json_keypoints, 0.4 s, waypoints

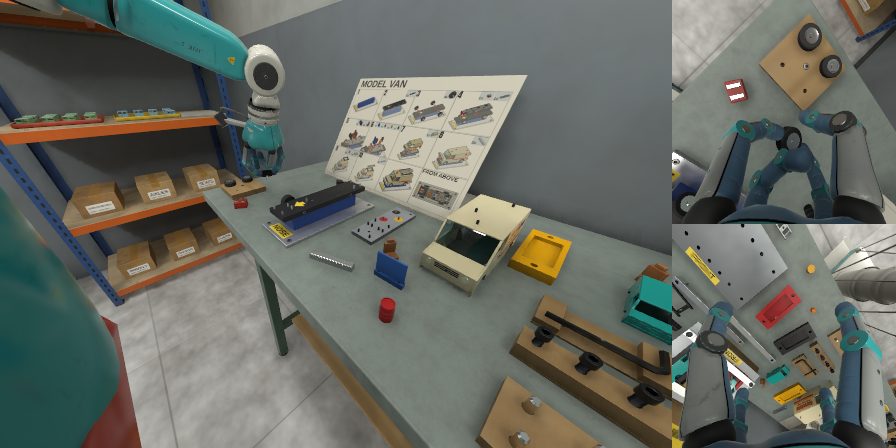R 354 -276 253, 0 0 -100, 0 100 0, 126, tips 0 -73 123, 72 0 123, 0 72 123, -72 0 123. L 424 547 68, 0 31 -95, 9 95 31, 0, tips 0 30 123, 9 0 118, 0 17 79, -29 0 125. Base. Head 42 32. Camera 144 59 251, 63 56 -53, 66 -75 0
{"right": {"points": [353.7, -275.7, 373.4, 353.9, -349.0, 253.6, 353.9, -202.9, 253.3], "thumb": [0.0, -72.6, 123.2], "index": [72.4, 0.0, 123.3], "middle": [0.0, 72.4, 123.3], "ring": [-72.4, 0.0, 123.3]}, "left": {"points": [424.0, 509.5, 182.5, 424.8, 556.1, 71.5, 423.1, 537.2, 65.3], "thumb": [0.0, 30.0, 123.0], "index": [9.4, 0.0, 118.2], "middle": [0.0, 17.4, 79.2], "ring": [-28.6, 0.0, 125.2]}, "base": [0.0, 0.0, 0.000], "head": [0.725, 0.557]}

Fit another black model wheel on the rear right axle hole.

{"right": {"points": [353.6, -275.6, 373.5, 353.8, -348.9, 253.7, 353.7, -202.8, 253.3], "ring": [-72.3, 0.0, 123.3]}, "left": {"points": [470.8, 515.6, 191.7, 466.3, 496.5, 72.9, 464.4, 477.2, 77.7], "thumb": [0.0, 30.1, 123.1], "index": [2.3, 0.0, 115.1], "middle": [0.0, 17.5, 79.4], "ring": [-15.9, 0.0, 121.3]}}
